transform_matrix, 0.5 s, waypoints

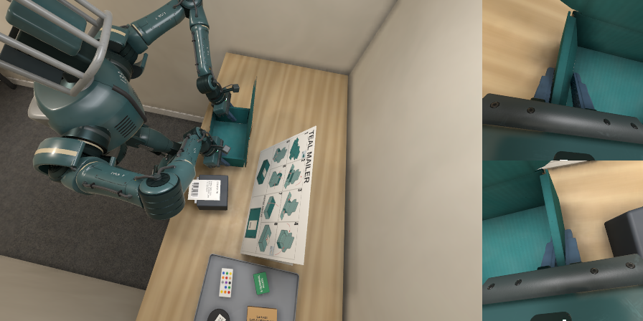R 449 -69 811, 50 -2 -86, -5 -100 -1, 9. L 463 158 815, 51 -3 -86, -5 -100 1, 29. Base. Camera 490 -429 1655, 2 40 -92, 100 5 4
right matrix: 0.862 -0.047 0.505 0.449 -0.043 -0.999 -0.019 -0.069 0.505 -0.005 -0.863 0.811; gripper: 0.009
left matrix: 0.861 -0.052 0.506 0.463 -0.041 -0.999 -0.033 0.158 0.507 0.008 -0.862 0.815; gripper: 0.029
base: 0.000 0.000 0.000

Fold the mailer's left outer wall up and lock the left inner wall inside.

right matrix: 0.868 -0.045 0.495 0.449 -0.039 -0.999 -0.022 -0.071 0.495 0.000 -0.869 0.808; gripper: 0.007
left matrix: 0.865 -0.043 0.501 0.464 -0.040 -0.999 -0.017 0.160 0.501 -0.006 -0.865 0.817; gripper: 0.018
